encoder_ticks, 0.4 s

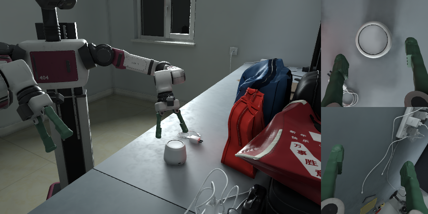R joints 69 0 58 -154 85 -105, 619 67 969, 45 44 -78, 59 51 63, 100. L joints 7 74 97 -114 75 20, 435 439 857, 42 8 -90, 19 -98 0, 100. Torso joints 664. Camera 1240 195 1291, -90 22 -36, 24 97 1
2832,2051,2705,296,3020,848,100,2131,2887,3148,753,2898,2277,100,664

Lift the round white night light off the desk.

2831,2051,2707,295,3021,848,100,2160,2773,3066,658,2893,2204,100,664
